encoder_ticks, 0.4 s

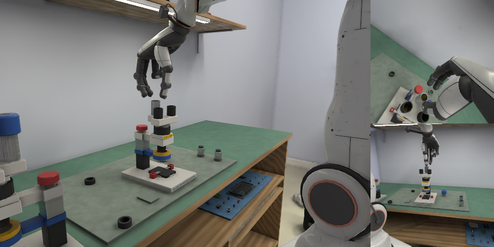R joints -2 -5 96 -5 63 -37, 602 74 287, 0 0 -100, 95 31 0, 45, tips 21 33 177, 34 99 178, 9 100 177, -14 57 94, -30 56 85. Torso joints 328. Base. Camera -117 462 359, 80 -56 -21, -57 -82 1
2029,1994,3135,1991,2764,1622,45,21,33,177,34,99,178,9,100,177,-14,57,94,-30,56,85,328,0,0,2048

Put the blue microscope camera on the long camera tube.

2130,2118,3015,2122,2840,1333,45,21,33,177,34,99,178,9,100,177,-14,57,94,-30,56,85,328,0,0,2048
